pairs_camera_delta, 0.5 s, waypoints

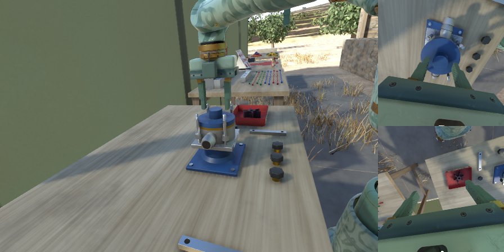R 382 -408 772, 11 93 36, -41 37 -84, 110. L 71 -58 532, 10 93 36, 93 4 -37, 54. Base. Camera 309, -11 -93 -36

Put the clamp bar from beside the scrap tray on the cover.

R: position x=+0 y=+0 z=+0 | L: position x=+88 y=-53 z=+30 rotation rx=-2.5 ry=-23.2 rz=-9.6 grip=-7 | base forward=+0 left=+0 turn_left=+0.0
